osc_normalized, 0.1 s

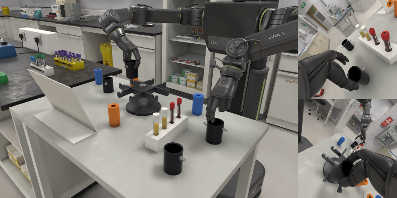R 536 -183 974, -2 2 -100, -14 99 2, 46, tips 13 9 105, 20 68 105, 5 68 105, -8 35 47, -18 35 43. L 526 237 900, 0 0 -100, -98 -20 0, 65, tips 13 0 105, 20 -78 105, 5 -78 105, -8 -34 56, -18 -33 50. Base. Camera 1102 586 1241, -59 -69 -41, -75 66 -1

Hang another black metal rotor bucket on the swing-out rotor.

[0.002, -0.004, -0.007, 0.000, 0.000, 0.000, 0.23, 0.000, 0.000, 0.000, 0.000, 0.000, 0.000, 0.000, 0.000, 0.000, 0.000, 0.000, 0.000, 0.000, 0.000, 0.000, 0.000, 0.000, 0.000, 0.000, 0.000, 0.000, -0.62, 0.000, 0.000, 0.000, 0.000, 0.000, 0.000, 0.000, 0.000, 0.000, 0.000, 0.000, 0.000, 0.000, 0.000, 0.000, 0.000, 0.000, 0.000]
